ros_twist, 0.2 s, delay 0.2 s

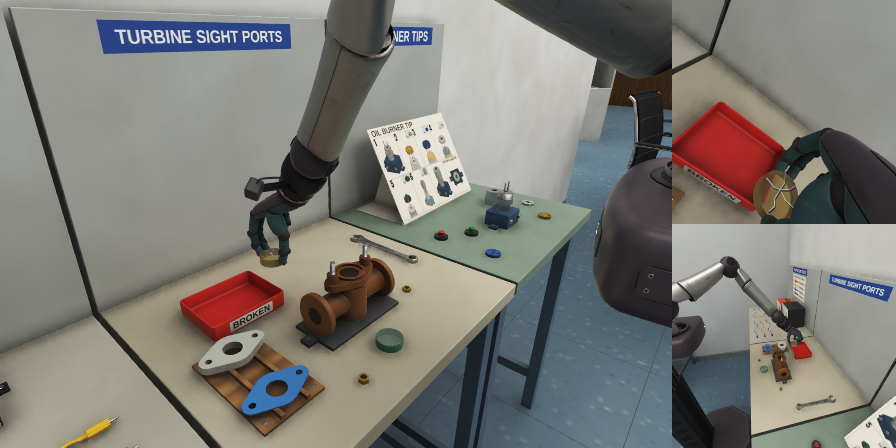R 665 76 137, 0 0 -100, 100 -7 0, 44, tips 15 16 124, 24 74 125, 6 75 125, -10 42 56, -22 42 50. Base. Camera 121 543 505, 58 -71 -40, -78 -63 -1

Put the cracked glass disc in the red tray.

twist: {linear: {x: 0.108, y: 0.069, z: -0.111}, angular: {x: 0.00, y: 0.00, z: 0.00}}
gripper: {position: 0.029}
thumb: {thumb_x: 0.000, thumb_y: 0.000, thumb_z: 0.000}
index: {index_x: 0.000, index_y: 0.000, index_z: 0.000}
middle: {middle_x: 0.000, middle_y: 0.000, middle_z: 0.000}
ring: {ring_x: 0.000, ring_y: 0.000, ring_z: 0.000}
little: {little_x: 0.000, little_y: 0.000, little_z: 0.000}
cmd_vel: {linear: {x: 0.000, y: 0.000}, angular: {z: 0.00}}
